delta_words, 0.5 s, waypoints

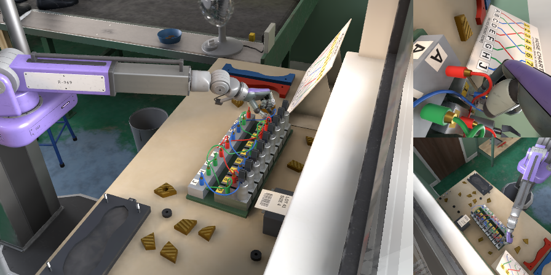R 187 890 1265, 55 70 -45, 65 -3 76, 0, tips 14 39 121, 16 61 122, 7 33 70, -8 29 64, -18 30 57. Base. Camera 962, -3 61 79, 100 4 0

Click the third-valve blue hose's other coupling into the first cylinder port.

R down 6 near 1 tipaway 0t504517493i503481494m500500500r500500499l501500500 B500500500
